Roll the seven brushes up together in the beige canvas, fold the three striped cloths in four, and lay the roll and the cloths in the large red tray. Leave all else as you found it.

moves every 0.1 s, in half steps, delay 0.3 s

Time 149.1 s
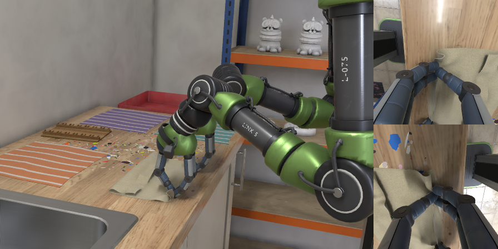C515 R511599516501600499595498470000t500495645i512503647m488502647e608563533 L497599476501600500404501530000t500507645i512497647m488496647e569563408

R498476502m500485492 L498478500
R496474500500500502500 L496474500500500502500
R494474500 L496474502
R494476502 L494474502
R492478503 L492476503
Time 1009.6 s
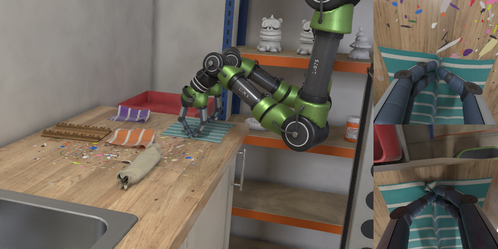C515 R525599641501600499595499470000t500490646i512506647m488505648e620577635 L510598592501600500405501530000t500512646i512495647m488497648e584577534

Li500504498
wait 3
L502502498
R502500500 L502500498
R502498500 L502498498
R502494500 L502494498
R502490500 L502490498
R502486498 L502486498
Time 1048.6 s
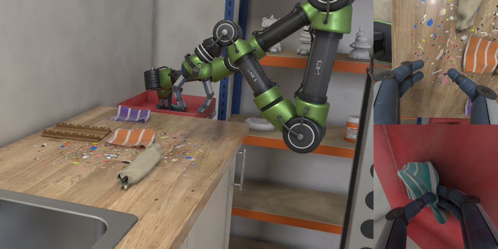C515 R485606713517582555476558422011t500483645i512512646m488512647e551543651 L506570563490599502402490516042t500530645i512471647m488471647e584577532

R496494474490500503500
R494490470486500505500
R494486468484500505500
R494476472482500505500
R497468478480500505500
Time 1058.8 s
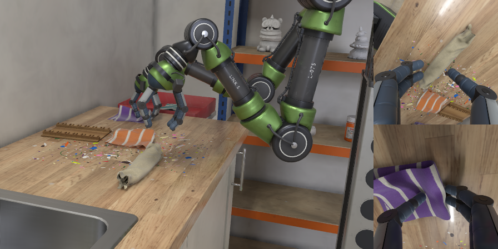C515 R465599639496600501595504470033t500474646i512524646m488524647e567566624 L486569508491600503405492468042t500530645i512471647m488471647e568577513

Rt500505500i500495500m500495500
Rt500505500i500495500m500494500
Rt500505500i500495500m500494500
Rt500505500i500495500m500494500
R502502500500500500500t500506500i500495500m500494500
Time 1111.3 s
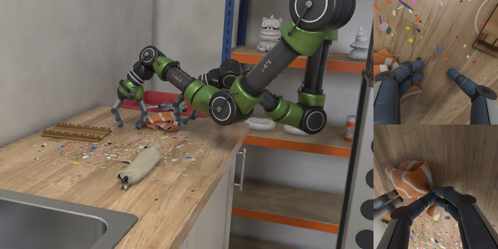C515 R499593607459590513586543473000t500492645i512505647m488504646e611589618 L455599609497600501401497490041t500530645i512471647m488472646e535567554

R526500496 Lm500498500
R528500496
R528498496
R530498498 L502502498m500498501
R530500498
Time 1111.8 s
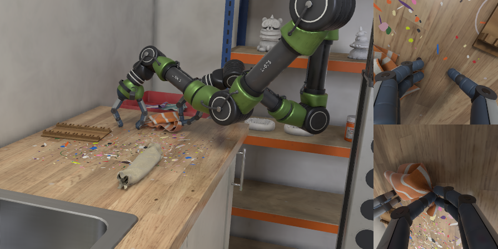C515 R503593607459590513586543473000t500492645i512505647m488504646e614589619 L455599609497600501401497490041t500530645i512471647m488472646e535567554

R530500498
R528500496
R524498496
R520498497
R516500499
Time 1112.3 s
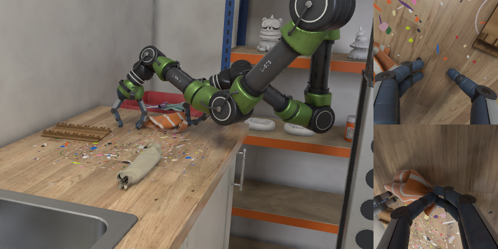C515 R508593607459590513586543473000t500492645i512505647m488504646e619588621 L455599609497600501401497490041t500530645i512471647m488471646e535567554

Lm500498501
R506500498
hold
hold
hold
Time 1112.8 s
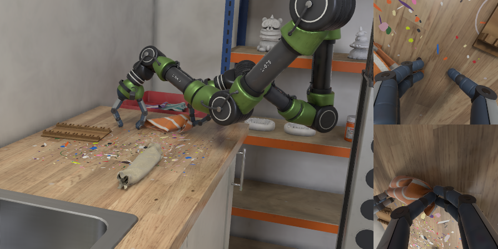C515 R512593606459590513586543473000t500492645i512505647m488504646e622588623 L455599609497600501401497490041t500530645i512471647m488471646e535567554

hold
hold
R500498496
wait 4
L500498498
L496494496
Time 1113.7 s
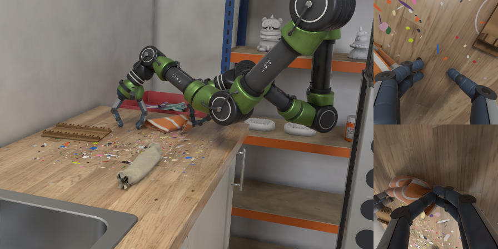C515 R512593606459590513586543473000t500492645i512505647m488504646e622588623 L455599609497600501401497490041t500530645i512471647m488471646e535567554

L491488493
L489480489m500498501
L487472485m500501500
L487468483
L489464483m500502499
L493462482
L497462484
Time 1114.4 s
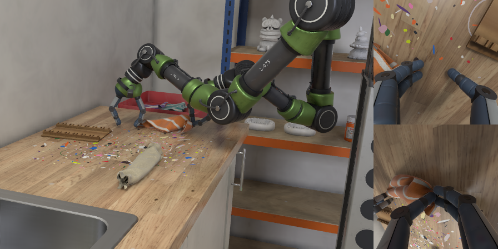C515 R512593606459590513586543473000t500492645i512505647m488504646e622588623 L453596608497600501401497490043t500530645i512471647m488469648e534566554

L501466488
L505472490
L506478494
L506486496
hold
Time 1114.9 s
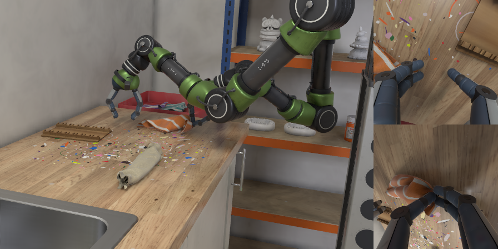C515 R512593606459590513586543473000t500492645i512505647m488504646e622588623 L451589605497600501401497490042t500530645i512471647m488471647e532565554

hold
L502498498
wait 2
Rt500503498i500496498m500498499
Rt500496499i500505499m500506500
Rt500487500i500515499m500516500
Rt500484501i500518500m500518501
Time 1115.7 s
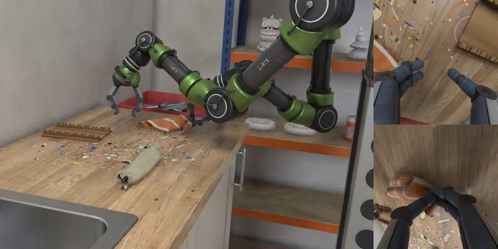C515 R512593606459590513586543473000t500492645i512505647m488504646e622588623 L452586604497600501401497490042t500530645i512471647m488471647e532565554

Ri500515500m500514500
Rt500494500
hold
Ri500501500
hold
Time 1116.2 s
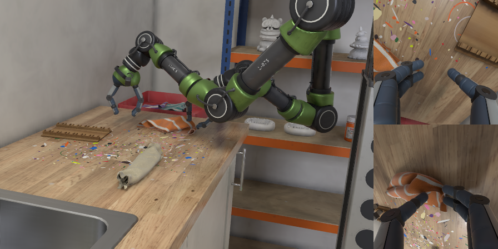C515 R512593606459590513586543473025t500478646i512520647m488520647e622588623 L452586604497600501401497490042t500530645i512471647m488471647e532565554

hold
R502496498 L502494500
R502484498e502484500 L502482500e498484500
R502466498e502466500 L502466500e498466500
R502448500e500450500 L502448498e498450500
R502434500e496446498 L502434498e496442502
R502434500e496446498 L502434498e496440502
R502436498e496446498 L502436498e496442502
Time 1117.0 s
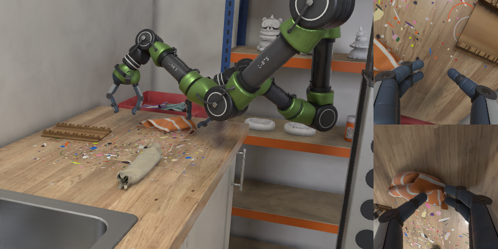C515 R512591606459590513586543473029t500476645i512523647m488523646e622586623 L452584604497600501401497490042t500530645i512471647m488471647e532563554

R502442498e498446500 L502442498e498444500
R502444498e500446500 L502444498e498444500
R502446498e500446500 L502444498e498444500
R502452498e504446502 L502452498e500446500
R502466498e506452502 L502466500e502456498
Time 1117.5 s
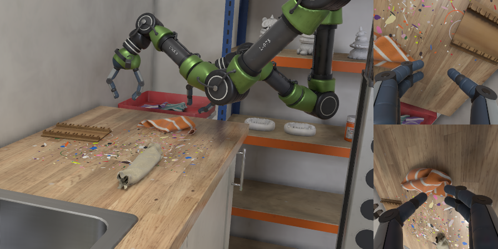C515 R512579606459590513586543473029t500476645i512523647m488523646e621575622 L452572604497600501401497490042t500530645i512471647m488471647e531551554

hold
hold
L502496498
hold
L502496498
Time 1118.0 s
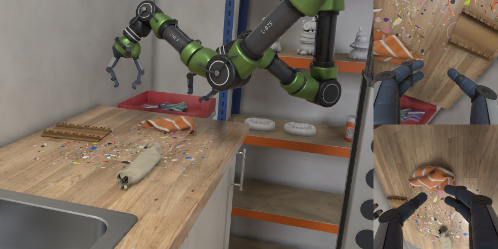C515 R512570606459590513586543473029t500476645i512523647m488523646e622565623 L452563604497600501401497490042t500530645i512471647m488471647e532542554

hold
R502498500
R498498500498504500500 L503498492500498500500
R492500503496508500500 L503500484
R482500505494514498500 L504500472500494500500
R474502506492520497500 L503500462500492500500
R466502508490526495500 L505502452500488500500
R459504511486530495500 L506504441500486500500
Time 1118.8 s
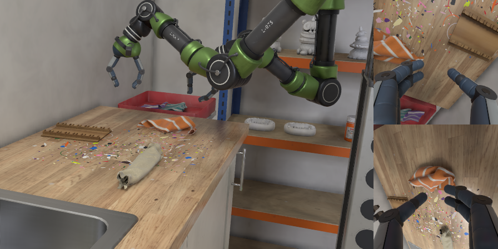C515 R511569606459590513586543471029t500476645i512523647m488523646e621564622 L452563603497600501401497489042t500530645i512471647m488471647e532542553

R455506511484534495500 L508506437502484500500
R455508511484538493500 L508506435502484500500
R455508513484538493500 L508506435500484500500
R455508511484538493500 L508506437500484500500
R457508511484538493500 L508508439500484500500
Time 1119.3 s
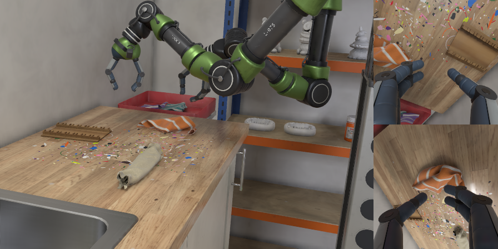C515 R504571608464593512580537453029t500476645i512523647m488523646e611565618 L453563594497600501402497481042t500530645i512471647m488471647e534545549

R457508511485538491500 L508508439500486500500
R458510509487540489500 L508510439500488498500
R458510509487540489500 L508510439500488500500
R458512507487540489500 L508512441500488500500
R458512507487538489500 L508512443500488500500
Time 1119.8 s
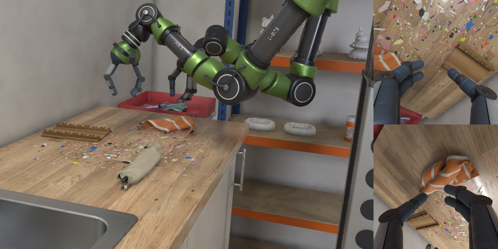C515 R495573610471595509567527431029t500476645i512523647m488523646e595563614 L454565582497600502404497471042t500530645i512471647m488471647e537550542

R460514505489538487500 L508514447498488500500
R460516505489538487500 L509514449498488500500
R460518505489538487500 L507514453500488500500
R460520505489540489500 L507512459500488500500
R458522505491540489500 L508510465500490500500
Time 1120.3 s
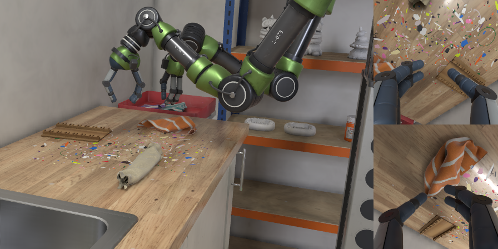C515 R487576612482598507547515413029t500476645i512523647m488523646e580559611 L455568570497600502407498463042t500530645i512471647m488471647e540553536

R458524505493540488500 L508510469500492500500
R460526505493538490500 L506508474500494500500
R464526504495536490500 L505508478500494500500
R470522504495530492500 L505508482
R476518504496524494500 L505506488
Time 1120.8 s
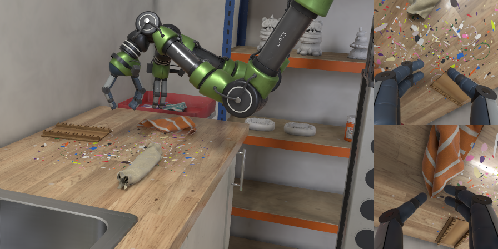C515 R477581613493600503519504402029t500476645i512523647m488523646e565552610 L456571560497600501411498455042t500530645i512471647m488471647e542555533

R482514503498518496500 L505502492500498500500
R488510503498512498500 L504500496
hold
hold
hold
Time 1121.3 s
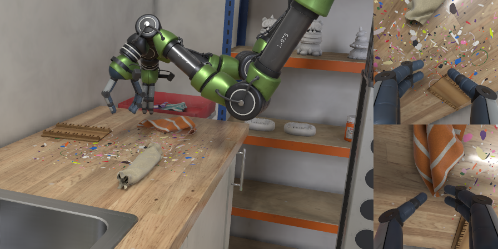C515 R470586613499600501498500400029t500476645i512523647m488523646e555545609 L457573557497600501412498453042t500530645i512471647m488471647e544556531

R502498500500500500500
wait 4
R504498502 L504498502
hold
hold
hold
R504504498
R506512496
R507520491
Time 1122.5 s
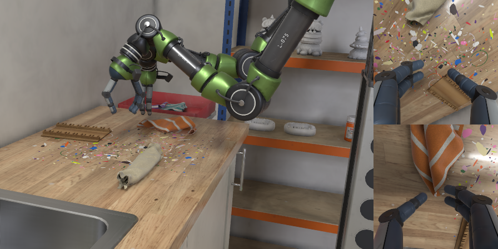C515 R470586614500600500495500400029t500476645i512523647m488523646e553544609 L457573557497600501412498452042t500530645i512471647m488471647e544556531

R509526489
R509530491
R508532493
R506530496
R504526498
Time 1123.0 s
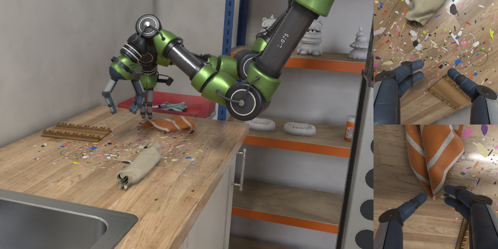C515 R470590612500600500495500400029t500476645i512523647m488523646e554544609 L457573557497600501412498452042t500530645i512471647m488471647e544556531

R504518500
R502512500
hold
hold
hold
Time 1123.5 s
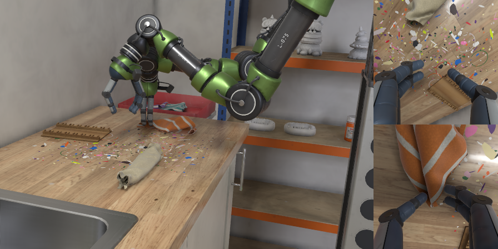C515 R471596612500600500495500400029t500476645i512523647m488523646e555545609 L457573557497600501412498452042t500530645i512471647m488471647e544556531

hold
R504498504t500505500i500495500m500496500
hold
R504500506i500495500m500496500
R502498506t500505500i500495500m500496500
Rt500505500i500495500m500496500
R502498504i500495500m500496500
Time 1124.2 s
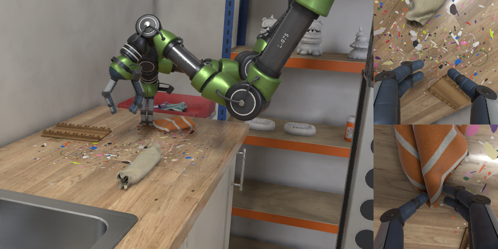C515 R471596612500600500495500400026t500478645i512521647m488521646e556545609 L457573557497600501412498452042t500530645i512471647m488471647e544556531

R502498504t500505500i500495500m500496500
R502498506t500505500i500495500m500496500
Rt500505500i500495500m500496500
R502498506t500505500i500495500m500496500
Rt500505500i500495500m500496500
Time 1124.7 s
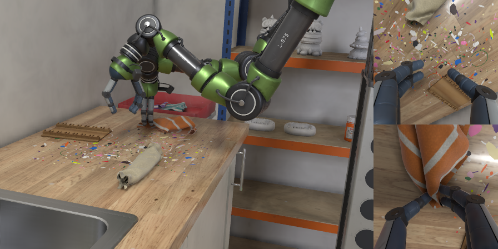C515 R471596613500600500495500400013t500485645i512514647m488515646e556545609 L457573557497600501412498452042t500530645i512471647m488471647e544556531

R502498504t500505500i500495500m500496500
Rt500505500i500494500m500496500
Rt500505500i500494500m500496500
Rt500506499i500494499m500495500
Rt500502499m500495500
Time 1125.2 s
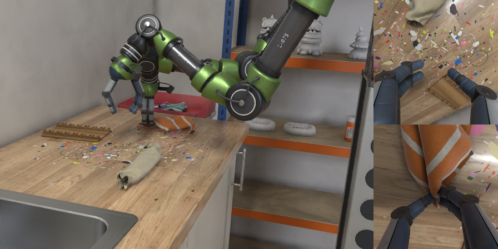C515 R471596614500600500495500400000t500493646i512507647m488509646e556546610 L457573557497600501412498452042t500530645i512471647m488471647e544556531

Ri500496498m500494499
Rt500504498i500495498m500495499
Rt500508497i500493497m500496498
Rt500511496i500492497m500495498
hold
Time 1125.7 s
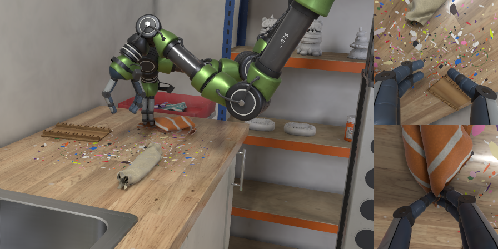C515 R471596614500600500495500400000t500493647i512506648m488506647e556546610 L457573557497600501412498452042t500530645i512471647m488471647e544556531

hold
Rm500495497
hold
Rt500510495i500491496m500494497
R502494502t500510495
R502490502
R502484502
R504478502
R504474502
R504470504500496500500
